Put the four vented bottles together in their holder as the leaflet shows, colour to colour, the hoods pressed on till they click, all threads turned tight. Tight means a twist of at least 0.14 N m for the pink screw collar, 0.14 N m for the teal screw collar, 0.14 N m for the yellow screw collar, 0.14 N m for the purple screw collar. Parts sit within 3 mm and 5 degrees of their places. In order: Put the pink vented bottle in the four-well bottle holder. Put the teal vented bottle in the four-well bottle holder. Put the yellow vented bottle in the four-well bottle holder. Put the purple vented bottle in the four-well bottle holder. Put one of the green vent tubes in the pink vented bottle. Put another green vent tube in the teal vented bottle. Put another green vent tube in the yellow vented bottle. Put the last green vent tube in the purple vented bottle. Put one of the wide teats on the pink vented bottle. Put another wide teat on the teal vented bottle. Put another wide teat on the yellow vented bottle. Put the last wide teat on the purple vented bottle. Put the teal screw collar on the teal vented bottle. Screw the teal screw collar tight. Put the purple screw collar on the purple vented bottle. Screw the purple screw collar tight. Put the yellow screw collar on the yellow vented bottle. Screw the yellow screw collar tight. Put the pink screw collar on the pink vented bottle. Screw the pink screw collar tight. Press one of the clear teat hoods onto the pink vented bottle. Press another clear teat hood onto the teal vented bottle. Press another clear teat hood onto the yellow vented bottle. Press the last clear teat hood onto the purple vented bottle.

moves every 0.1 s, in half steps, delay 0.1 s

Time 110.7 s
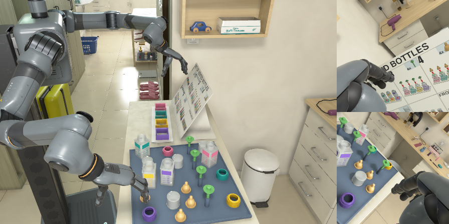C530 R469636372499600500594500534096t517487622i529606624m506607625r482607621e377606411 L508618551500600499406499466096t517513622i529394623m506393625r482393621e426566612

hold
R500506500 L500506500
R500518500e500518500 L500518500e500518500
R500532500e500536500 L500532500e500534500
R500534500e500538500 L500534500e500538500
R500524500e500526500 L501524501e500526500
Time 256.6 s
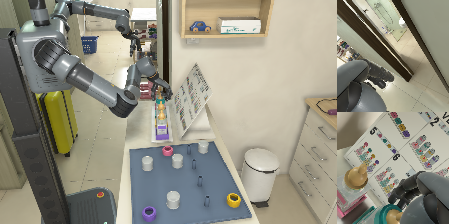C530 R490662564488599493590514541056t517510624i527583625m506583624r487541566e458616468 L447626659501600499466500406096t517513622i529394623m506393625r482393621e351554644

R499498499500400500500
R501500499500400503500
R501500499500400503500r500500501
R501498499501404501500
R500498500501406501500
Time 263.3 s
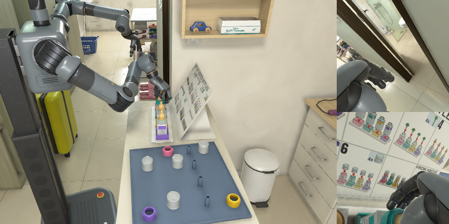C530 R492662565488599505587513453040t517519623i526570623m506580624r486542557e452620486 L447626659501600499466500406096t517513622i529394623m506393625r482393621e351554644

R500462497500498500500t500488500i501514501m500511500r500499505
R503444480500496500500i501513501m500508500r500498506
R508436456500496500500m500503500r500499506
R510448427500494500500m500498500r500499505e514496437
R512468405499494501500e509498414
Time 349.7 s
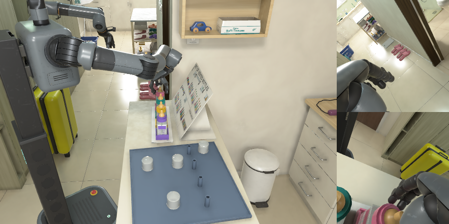C530 R490661586513599497403513519056t517511624i527583625m506583624r487540566e478593505 L402626677501600500495500400096t517513622i529394623m506393625r482393621e315554636

R499498499499470499500
R501498499
hold
L501500499
hold
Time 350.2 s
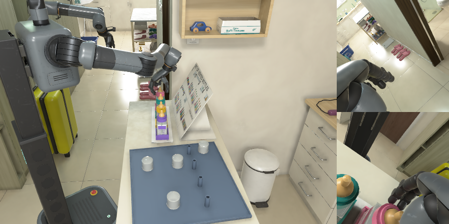C530 R490661586513599499401513501056t517511624i527583625m506583624r487540566e476592511 L402626677501600500494500400096t517513622i529394623m506393625r482393621e315554636

hold
R499500501 L497500500
R499500501
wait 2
R499502499t500505500i500495500m500495500
R497504500
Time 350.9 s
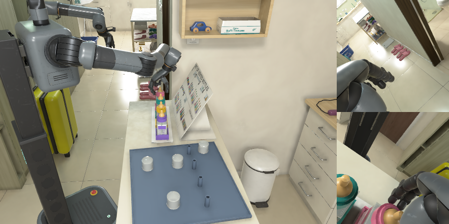C530 R489661587513599499401514501056t517511624i527583625m506583624r487540566e476592512 L402626677501600500494500400096t517513622i529394623m506393625r482393621e314554636

R497504500i500495500m500495500
R497502500t500504500i500495500m500495500
Rt500499500i500499500m500495500
R499500499m500495500
Rt500501500i500499500m500501500
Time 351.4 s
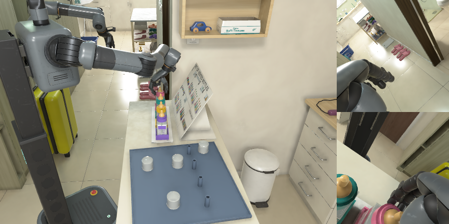C530 R489662587514599499401514501046t517514624i526577625m506575624r487540566e475592511 L402626677501600500494500400096t517513622i529394623m506393625r482393621e314554636

R500500500500504500500t501511499i500495499m500498499r500500499
R500500500500522500500t501520497i499491498m500494498r500500497
R500500500500544500500t502524495i499488498m500490497e512500466
R499500501500570500500r500500497
R499502501500588500500t503522496i499487498m500488497r500500497
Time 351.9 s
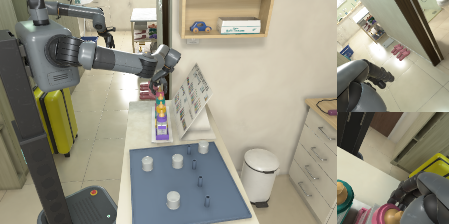C530 R489662587513599496403514518042t516516623i526576624m506575624r487540564e477593508 L402626677501600499494499400096t517513622i529394623m506393625r482393621e314554636

R501502501501594499500r500500497e514502425
R501502501501594499500r500500497
R501502501501592501500
R501502501500586500500m500490498r500501497
R500502503500582500500
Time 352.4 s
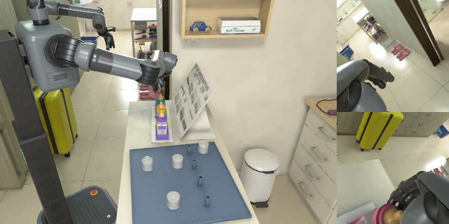C530 R489662587506599487450515586042t516516624i526576625m506574624r487540560e480593490 L402626677501600499494500400096t517513622i529394623m506393625r482393621e315554636

R499502501501580499500
R500504500501582499500t503523495r500501499
R500504500500584500500
R501504499499588499500
R503506500499594499500e487534512 L501500501
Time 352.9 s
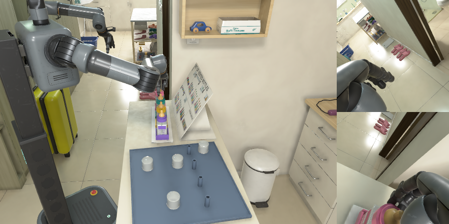C530 R489662587496599486525515596042t516516624i526576625m506574624r487542557e479597482 L402626677501600500494500400096t517513622i529394623m506393625r482393621e315554636

R501504501499596499500
R500504500499592499500
R499504499500576500500
R499504499499556501500
R497504500497542500500
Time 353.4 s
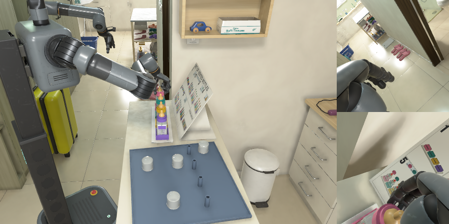C530 R490662587488599494588514545042t516516623i526576625m506574624r487542557e475607488 L402626677501600500494500400096t517513622i529394623m506393625r482393621e315554636

R497504500497536500500e492508527
R497504500499534501500
R499504499499532501500
R499504499499532501500t506523496m500488497r500501499
R497504500499532501500
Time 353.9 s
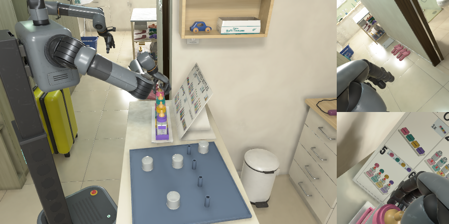C530 R490662587487599498598514511042t515516623i526576625m506574624r487542557e472610494 L402626677501600500494500400096t517513622i529394623m506393625r482393621e315554636

R497504500499534501500
R499504501499534501500
R499504501499532501500
R497504500499532501500e491504525
R497504500499532501500
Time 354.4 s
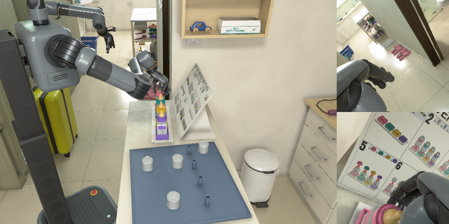C530 R490662587487599502597513480042t517516624i526576625m506574624r486543556e469613500 L402626677501600500494500400096t517513622i529394623m506393625r482393621e315554636

R499504501499532501500
R499504501499532501500
R497504500500530503500
R497504500500518503500
hold
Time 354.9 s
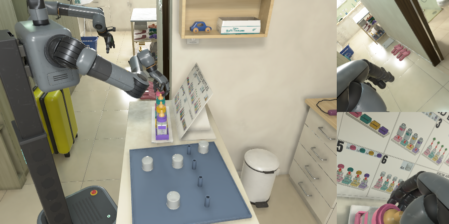C530 R490662587489599506587513452042t516516624i526576625m506574624r486543556e466614506 L402626677501600500494500400096t517513622i529394623m506393625r482393621e315554636

R499504501499502501500
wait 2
R499502501t504518497i499491499m500492498
Rt501506500i500497500m500497500
R499500501500500500500t500499500i500501500m500501500
Rt500499500i500501500m500501500
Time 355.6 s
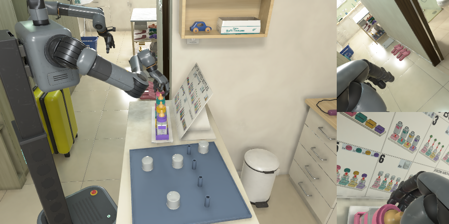C530 R490662587489599506586512450043t515515624i526576625m506574624r486543556e465614506 L402626677501600500494500400096t517513622i529394623m506393625r482393621e315554636

Rt501499500i500502500m500502500
R500498500t501498500i500502500m500502500
R500482500t501495500i501506500m500506500r500499502
R501464496500498500500t501492500i501509500m500511500r500499505
R505444479499494499500t501494500m500509500r500499506
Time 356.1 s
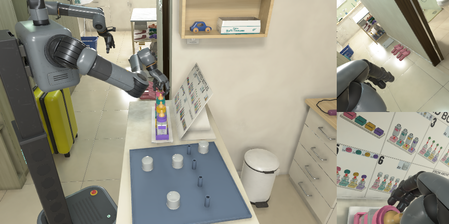C530 R490660587489599506586513450054t515510624i527581625m506580624r487542557e466614507 L402626677501600499495500400096t517513622i529394623m506393625r482393621e315554636

R509434458500492497500t501498500m500505500r500499505e533474457
R517442431500492497500r500499505e542464429
R523458411499492499500r500499504e538464410
R527470401499490499500e537450397
R530480399497490497500e535430389 L501500499
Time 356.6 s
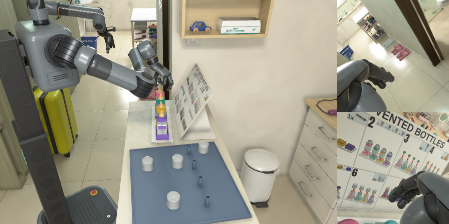C530 R494645571491599505590510457064t516506624i527587625m506587624r487540566e474607492 L402626677501600499494499400096t517513622i529394623m506393625r482393621e315554636

R534488400497490497500r500500501e525416390
R536492402497492500500e506432394
R539492405497492500500e489450399 L497500500
R543492403499490499500e479452403
R547492405500490497500e472446408
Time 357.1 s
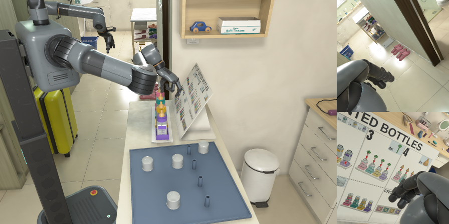C530 R504642543493600503593508465064t516507624i527587625m506587624r487540567e478589462 L402626677501600499494499400096t517513622i529394623m506393625r482393621e315554636

R548492409499492499500e468452420
R554492412499492499500e463450427
R557494412497492497500
R560494415499490496500
R561498416500490497500
